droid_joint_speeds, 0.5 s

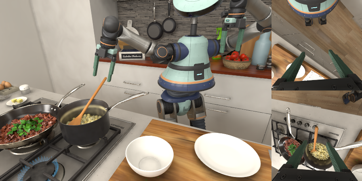R joints 26 125 -21 93 -75 100 -154, 246 -603 247, -11 -27 -96, 59 75 -29, 64. L joints 120 7 -71 78 -62 115 -97, 348 -4 325, 0 0 -100, 0 100 0, 80. Torso joints 377. Camera 998 -657 501, -88 25 -41, 29 96 -5

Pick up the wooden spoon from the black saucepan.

[0.01, -0.01, -0.03, 0.00, -0.02, -0.02, 0.01, 0.38, 0.00, 0.00, 0.00, 0.00, 0.00, 0.00, 0.00, 0.00, 0.000]
